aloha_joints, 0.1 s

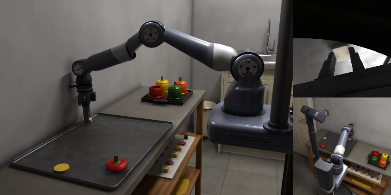R joints -10 75 33 0 72 -17, 705 115 36, 0 0 -100, 46 -89 0, 33. Torso joints 580. Base. Camera -5 1082 461, 38 -88 -28, -92 -39 -3
[-0.176, 1.316, 0.577, -0.002, 1.250, -0.305, 0.30, 0.580, 0.000, 0.000, 0.000]

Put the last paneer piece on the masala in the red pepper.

[-0.153, 1.244, 0.635, 0.001, 1.266, -0.316, 0.28, 0.580, 0.000, 0.000, 0.000]
